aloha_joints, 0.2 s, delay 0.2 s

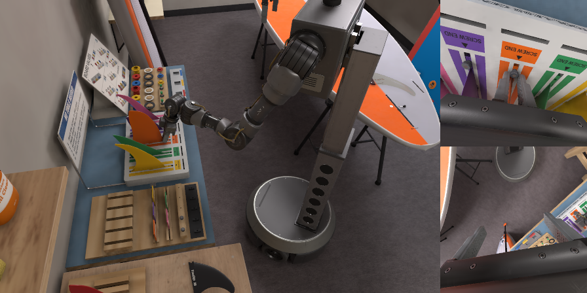R joints 139 18 -89 135 -63 43 -142, 304 -96 507, 0 0 -100, 0 100 0, 110. L joints 21 12 -7 82 0 -85 42, 599 356 44, 28 21 -94, -60 80 0, 16. Torso joints 925. Base. Camera -126 1166 1105, 32 -60 -73, -89 -46 -1
[0.359, 0.205, -0.122, 1.426, 0.001, -1.490, 0.726, 0.15, 2.431, 0.322, -1.560, 2.352, -1.098, 0.754, -2.486, 1.00, 0.925, 0.000, 0.000, 0.000]

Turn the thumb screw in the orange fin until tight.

[0.353, 0.203, -0.156, 1.438, 0.018, -1.501, 0.744, 0.14, 2.428, 0.322, -1.564, 2.347, -1.101, 0.752, -2.494, 1.00, 0.925, 0.000, 0.000, 0.000]
